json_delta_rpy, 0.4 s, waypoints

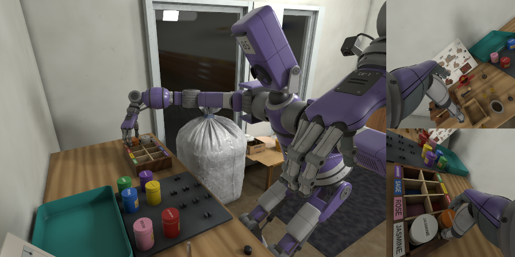R 613 -447 77, -2 1 -100, 63 78 -1, 57, tips 15 11 125, 24 82 126, 6 83 126, -10 40 64. L 436 442 359, 0 0 -100, -100 0 0, 96, tips 15 12 123, 21 -106 124, 4 -106 125, -13 -107 122. Base. Camera 700 628 528, -34 -87 -36, -93 37 -3

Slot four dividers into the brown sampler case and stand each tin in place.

{"right": {"position": {"x": 3.6, "y": 32.9, "z": 36.9}, "grip": 0.68, "thumb": {"thumb_x": 0.0, "thumb_y": -4.5, "thumb_z": 0.0}, "index": {"index_x": 0.0, "index_y": 4.5, "index_z": 0.0}, "middle": {"middle_x": 0.0, "middle_y": 4.5, "middle_z": 0.0}, "ring": {"ring_x": 0.0, "ring_y": 0.0, "ring_z": 1.4}}, "base": {"forward": -0.1, "left": 0.0, "turn_left": 0.0}}
